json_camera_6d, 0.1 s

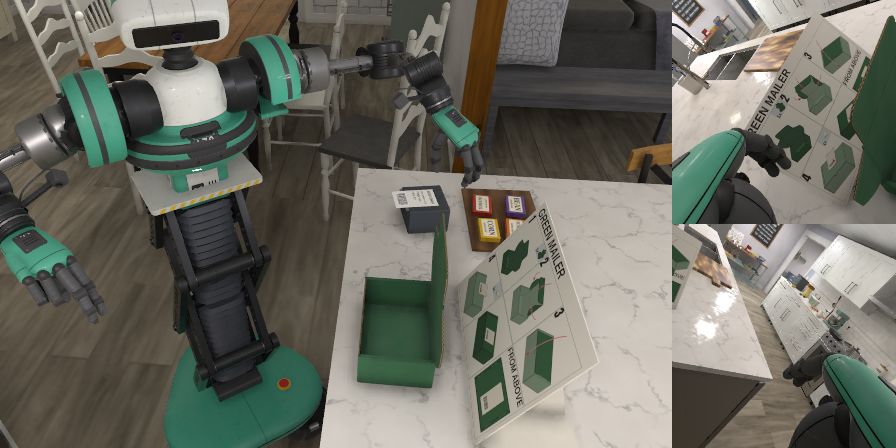R -395 123 866, 27 87 42, 73 10 -68, 96, tips 15 -12 123, 23 106 124, 6 106 125, -10 40 67, -21 39 60. L 244 -108 1186, 1 79 62, -74 -41 53, 59, tips 15 -11 124, 24 -85 126, 6 -86 125, -10 -40 65, -21 -39 59. Base. Camera 961, 0 -79 -62
{"right": {"position": [-0.395, 0.123, 0.866], "rotation": [0.631, -0.488, 0.603, 0.727, 0.100, -0.680], "gripper": 0.096, "thumb": [0.015, -0.012, 0.123], "index": [0.023, 0.106, 0.124], "middle": [0.006, 0.106, 0.125], "ring": [-0.010, 0.040, 0.067], "little": [-0.021, 0.039, 0.060]}, "left": {"position": [0.244, -0.108, 1.186], "rotation": [-0.669, 0.461, -0.583, -0.743, -0.409, 0.529], "gripper": 0.059, "thumb": [0.015, -0.011, 0.124], "index": [0.024, -0.085, 0.126], "middle": [0.006, -0.086, 0.125], "ring": [-0.010, -0.040, 0.065], "little": [-0.021, -0.039, 0.059]}, "base": [0.000, 0.000, 0.000]}

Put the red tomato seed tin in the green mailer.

{"right": {"position": [-0.395, 0.123, 0.866], "rotation": [0.632, -0.487, 0.603, 0.727, 0.101, -0.680], "gripper": 0.096, "thumb": [0.015, -0.012, 0.123], "index": [0.023, 0.106, 0.124], "middle": [0.005, 0.106, 0.125], "ring": [-0.010, 0.040, 0.066], "little": [-0.021, 0.039, 0.061]}, "left": {"position": [0.271, -0.107, 1.246], "rotation": [-0.595, 0.497, -0.632, -0.804, -0.364, 0.470], "gripper": 0.066, "thumb": [0.015, -0.006, 0.124], "index": [0.024, -0.087, 0.126], "middle": [0.006, -0.087, 0.125], "ring": [-0.010, -0.040, 0.066], "little": [-0.021, -0.039, 0.060]}, "base": [0.000, 0.000, 0.000]}
